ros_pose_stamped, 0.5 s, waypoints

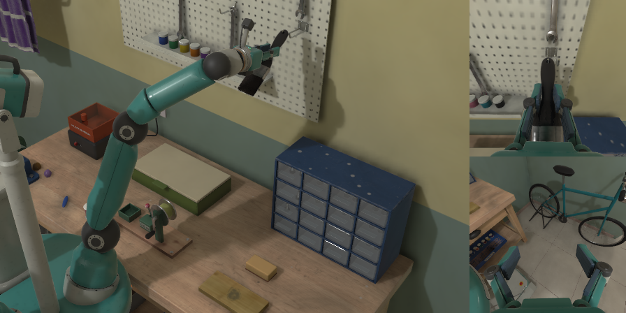R 438 -261 285, 66 49 -56, 62 -78 6, 96. L 207 738 651, -7 98 -17, 100 7 -1, 22. Camera 1175 -429 1379, -56 59 -59, 72 69 1
right_pose: {position: {x: 0.4382, y: -0.2608, z: 0.2854}, orientation: {x: -0.830, y: -0.305, z: -0.448, w: 0.131}}
right_gripper: {position: 0.0960}
left_pose: {position: {x: 0.2066, y: 0.7376, z: 0.6514}, orientation: {x: -0.523, y: -0.559, z: -0.436, w: 0.474}}
left_gripper: {position: 0.0215}

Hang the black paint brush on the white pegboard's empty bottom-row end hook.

right_pose: {position: {x: 0.4389, y: -0.2607, z: 0.2856}, orientation: {x: -0.830, y: -0.305, z: -0.448, w: 0.131}}
left_pose: {position: {x: 0.2053, y: 0.7439, z: 0.6410}, orientation: {x: -0.503, y: -0.540, z: -0.454, w: 0.500}}
left_gripper: {position: 0.0120}
